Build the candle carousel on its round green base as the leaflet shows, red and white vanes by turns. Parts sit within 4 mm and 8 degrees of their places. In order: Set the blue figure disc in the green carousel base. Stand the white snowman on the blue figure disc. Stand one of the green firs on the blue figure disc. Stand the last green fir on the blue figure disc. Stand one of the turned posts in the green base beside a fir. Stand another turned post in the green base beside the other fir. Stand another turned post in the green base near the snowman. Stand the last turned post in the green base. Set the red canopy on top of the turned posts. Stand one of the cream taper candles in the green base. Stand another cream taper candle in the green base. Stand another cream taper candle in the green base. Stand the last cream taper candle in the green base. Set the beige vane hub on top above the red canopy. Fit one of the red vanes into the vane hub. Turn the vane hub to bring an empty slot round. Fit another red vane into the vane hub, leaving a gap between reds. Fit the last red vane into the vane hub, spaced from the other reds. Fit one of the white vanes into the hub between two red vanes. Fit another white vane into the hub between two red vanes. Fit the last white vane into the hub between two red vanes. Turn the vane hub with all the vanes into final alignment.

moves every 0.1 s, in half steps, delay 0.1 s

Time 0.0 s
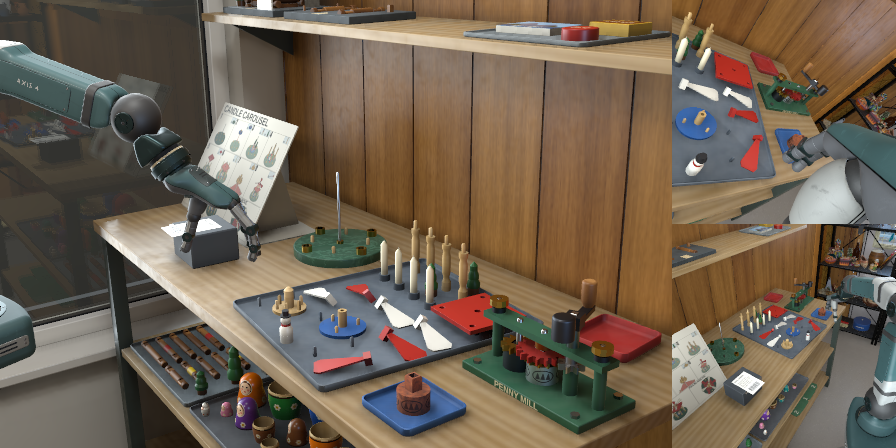C518 R451607555500600501595500470096t515488623i524605624m506606625e340536585

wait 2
Ri501500500
Ri502500500m501500500
Rm502500500
Rm502500500
hold
Ri501500500
hold
Rt500501500i501499500m500499500
R502494502498498500500t500511501i500485501m500488500
R502486504494492500500t500512501i500485501
R508492512486480498500t500515501i500487500m500488500
R513510522476466495500t500513500i500489500m500488500
R517528531468456495500t500513500i500488500m500488500
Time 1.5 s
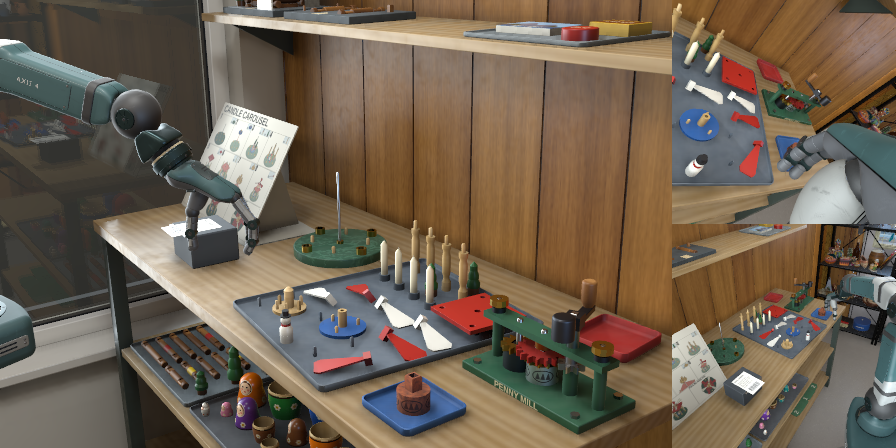C518 R453606557503600491599496483071t515504625i524588625m506591625e339536586

R517538533464450493500t500512500i500488500m500488500
R517542535460450493500t500512500i500488500m500488500
R517546535460450491500t500510500i500488500m500488500
R517546535460454491500t500509500i500490500m500488500
R517546533460456491500t500509500i500495500m500495500
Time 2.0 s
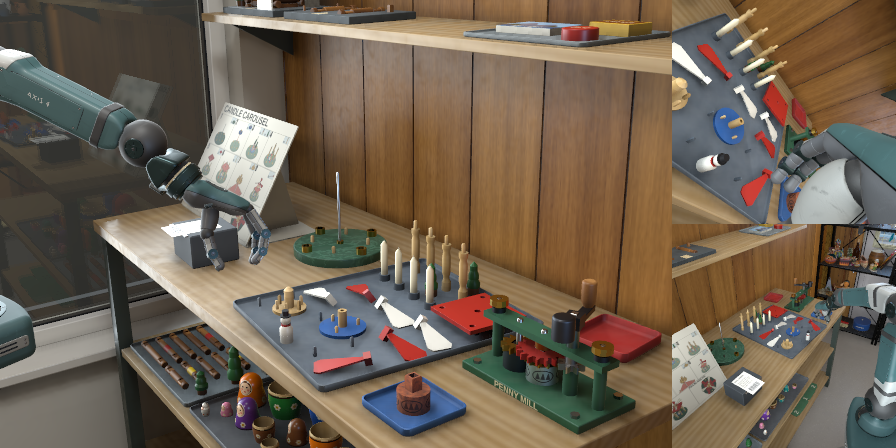C518 R458617564520590462595492529035t515521624i524569625m506572626e341536587

R513544526468466493500t500503500i500497500m500495500
R507540518480478495500t500504500m500496500
R504528510490488498500t500502499i500498499m500498499
Rt501510498i499494499m500495498
Rt500503499i500498499m500498499
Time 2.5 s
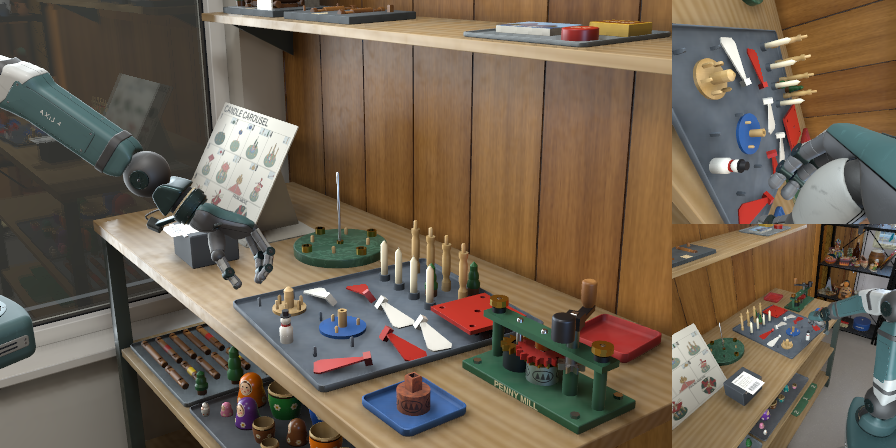C518 R460625567531582451588495547023t515528624i524565625m506567625e345537587

Rt500508498i499497499m500496499
Rt499496501i500503501m500501501
R500496500
R500486500500500500500e500486500
R500472500t500498501e500472500
R500460500e500460500
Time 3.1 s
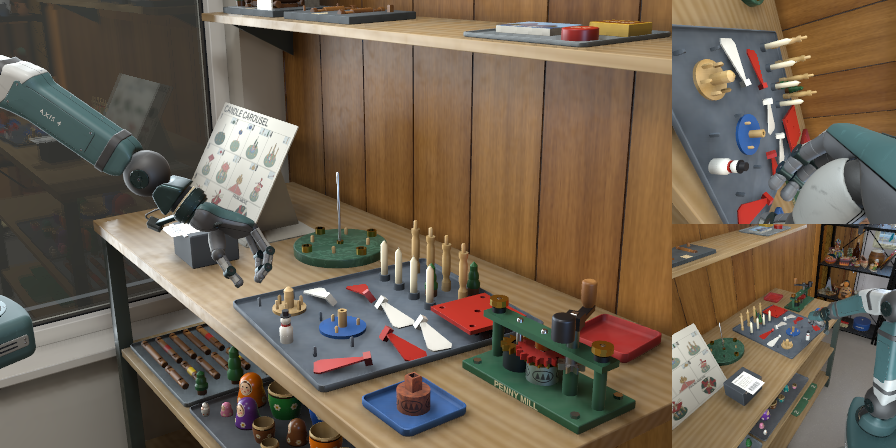C518 R460623567531582451588495547023t515528624i523565625m506566625e344534587

R500452500e496456500
R500446500e496454500
R500448500e496454500
R500454500e500456500
R500458500e500456500
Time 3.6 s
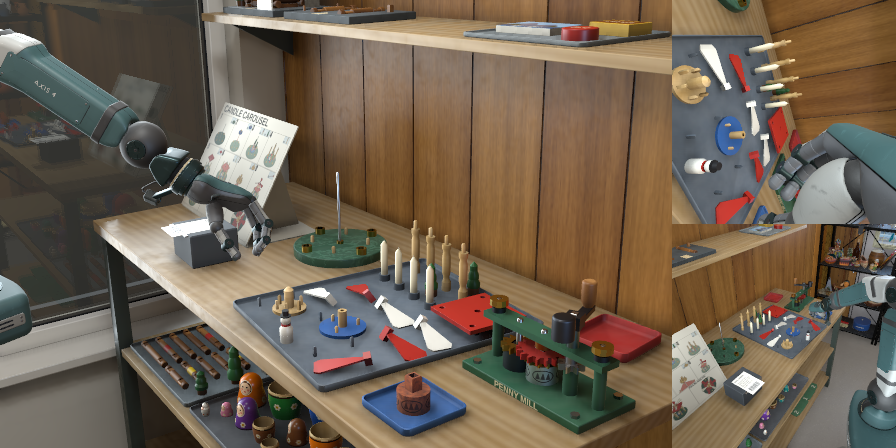C518 R460610567531582451588495547023t515528625i523565626m506566625e343522587

R500458500e502456500
R500456500e500456500
R500456500e500456500
R500458500e500456500
R500456500e500456500
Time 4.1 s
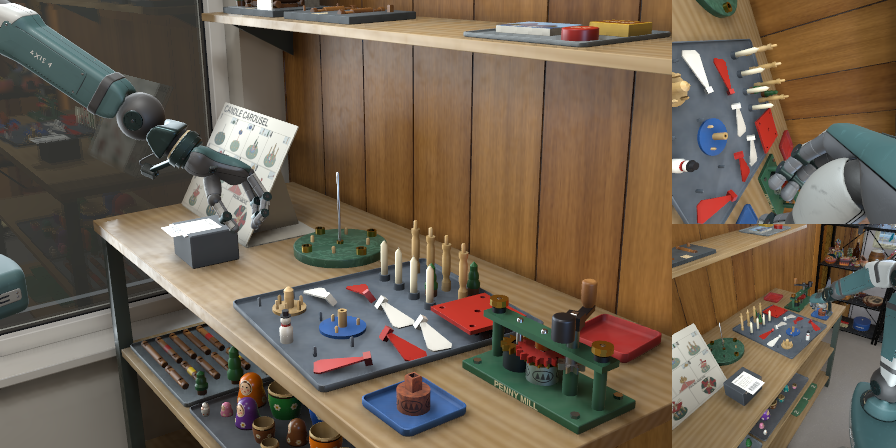C518 R460598567531582451588495547023t515528625i523565626m506566625e344511587

R500456500e500456500
R500458500e500456500
R500464500e504458500
R500474500e508460498
R500486500
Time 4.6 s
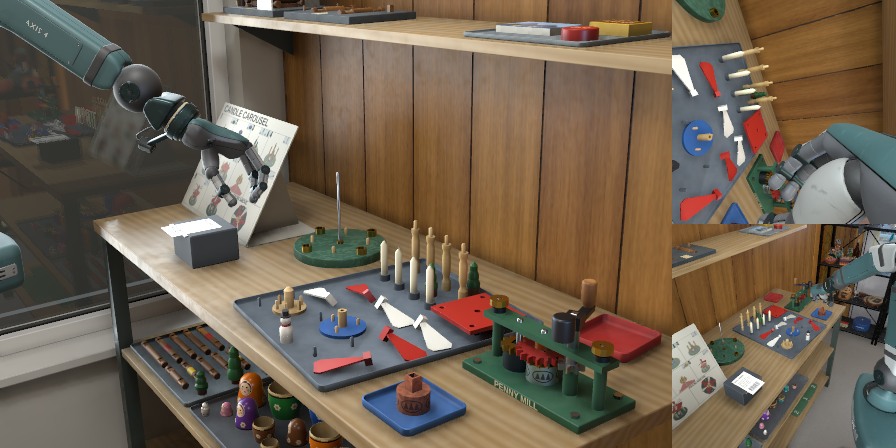C518 R460588567531582451588495547023t515528625i523565626m506566625e344499587

hold
hold
hold
hold
R506494502
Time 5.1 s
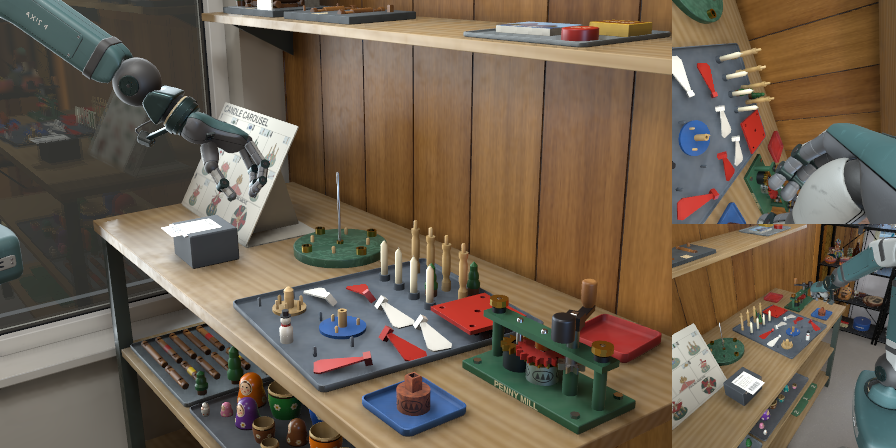C518 R460587567531582451588495547023t515528625i523565626m506566625e344499587

R516496507500498500500
R534524513500496500500
R553560520500494500500
R565586526500494500500
R571598528500494500500
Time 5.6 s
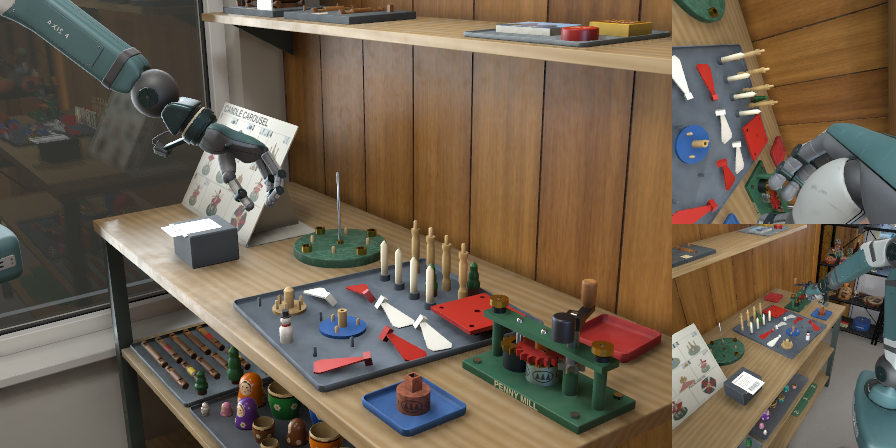C518 R470597571532582452586495550023t515528625i523565626m506566625e358502586

R571602530500494500500
R573604532500492498500
R575604533500494498500
R573604532500494498500
R569602530500494498500
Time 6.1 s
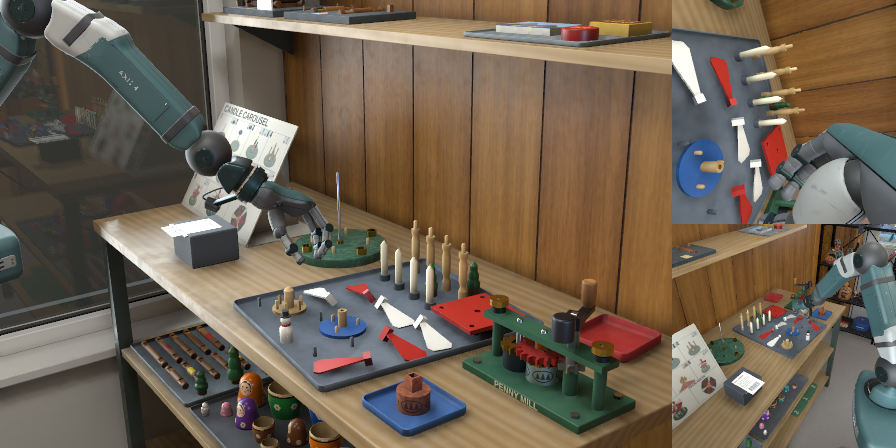C518 R489624578535582455583495555023t515528625i523566626m506566625e385518586

R561598528500494498500
R541578521
R520554513
R504524504
R500508502
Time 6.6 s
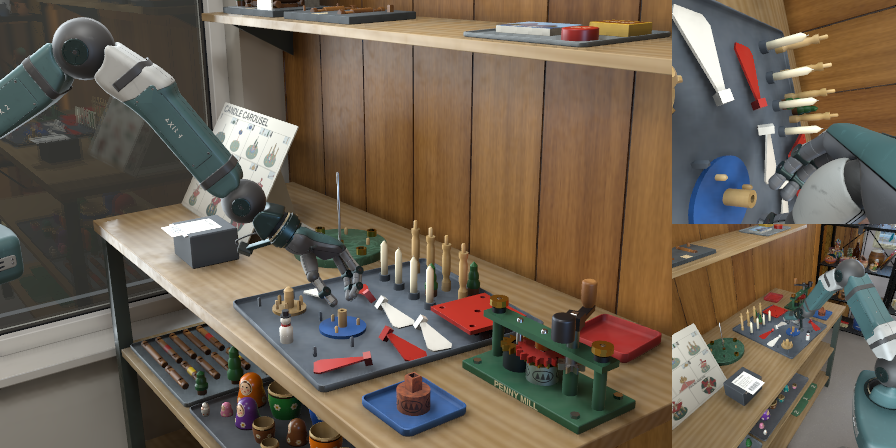C518 R498641582536582455582495557023t515528625i523566626m506566625e398532587

hold
hold
R500512502
R498526502
R498536502
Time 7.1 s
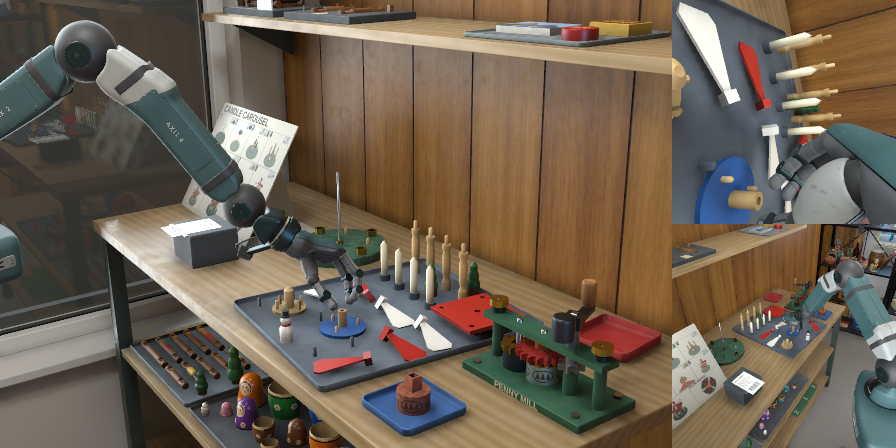C518 R498644583537582456582494557023t515528625i523566626m506566625e400534588

R500532500
R500520500
hold
hold
Rt500506500i500495500m500496500
hold
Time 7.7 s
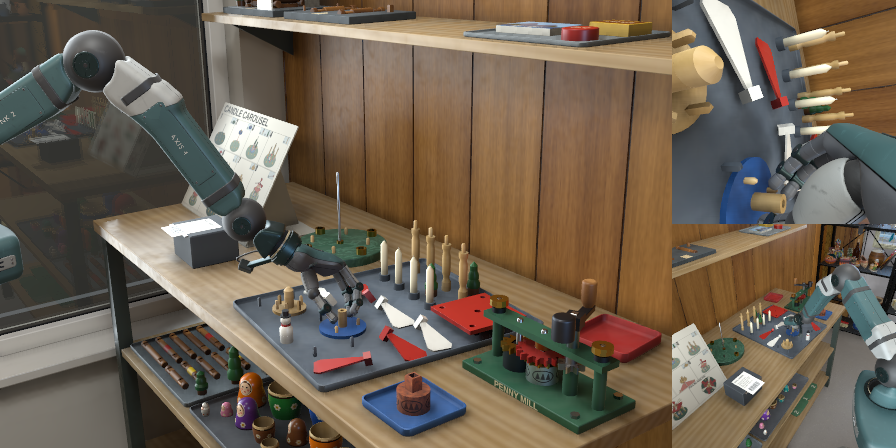C518 R498648583537582456582494557023t515528625i523565626m506566625e401537588

Rt500506500i500494500m500496500
Rt500506500i500494500m500496500
Rt500505500i500494500m500496500
Rt500500499i500499499m500495500
Ri500500499m500495500
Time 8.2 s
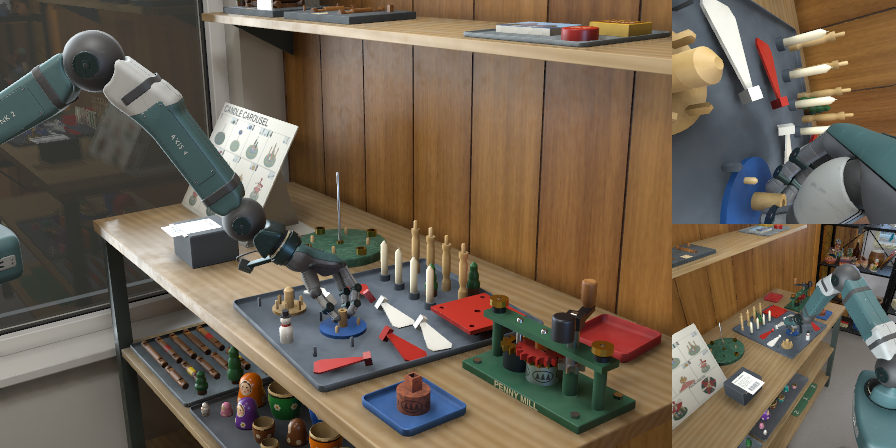C518 R498648583537582456582494557010t515534625i524559627m506559625e401537588

Rt501505499i500496499m501500500
Rt501511498i499493499m500500499
Rt501514497i499492498m500498498
hold
Rm500496498
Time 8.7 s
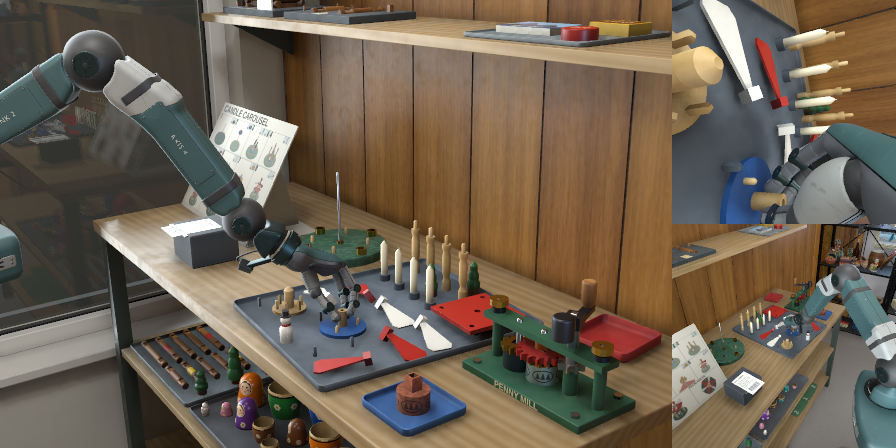C518 R498648583537582456582494557008t514535625i524559626m506558625e401537588

hold
Ri498492497
Rt502512496
R500498500t502513496
R500482500
R500462506i498491497
R499436530500496502500
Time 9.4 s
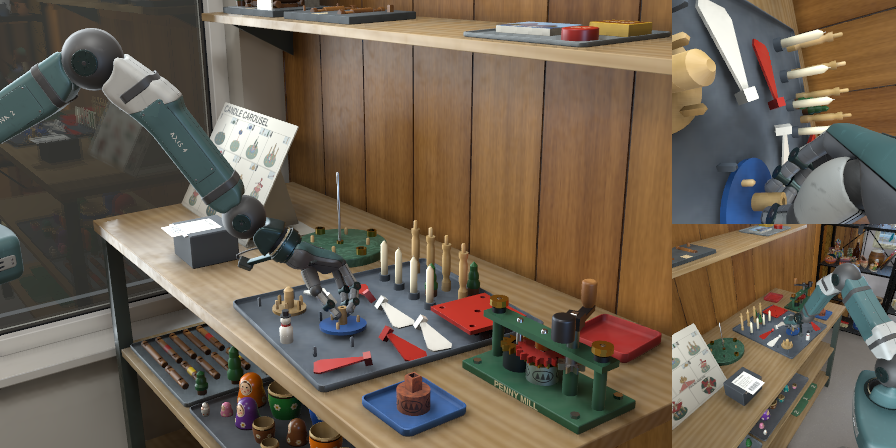C518 R498645583537582456582494557008t514535625i524558626m507558625e400534588

R500422558502492502500
R499422586502488502500
R498436606504486502500t503511497i498492498
R500446616504484504500
R500450620504484504500
